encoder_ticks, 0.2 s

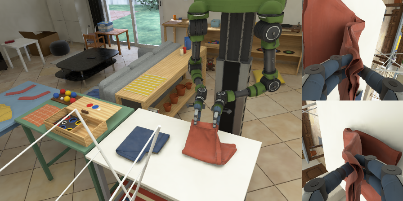R joints -31 -25 111 -94 -19 -85, 474 -66 917, 72 15 -68, -66 -13 -74, 0, tips 0 -5 145, 12 10 148, -12 10 147. L joints -50 -19 105 -95 -58 -84, 459 56 920, 78 11 -62, 62 9 78, 0, tips 0 7 145, 12 -8 147, -12 -6 148. Torso joints 693. Base. Camera 1603 404 1852, -69 -50 -52, -53 84 -9
1695,1767,3306,976,1826,1086,0,0,-5,145,12,10,148,-12,10,147,1475,1833,3238,973,1382,1095,0,0,7,145,12,-8,147,-12,-6,148,693,0,0,2048

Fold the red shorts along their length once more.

1664,1747,3265,792,1778,1278,0,0,26,125,12,-17,133,-12,-15,134,1427,1824,3189,931,1326,1163,0,0,-22,126,12,17,134,-12,20,132,693,0,0,2048
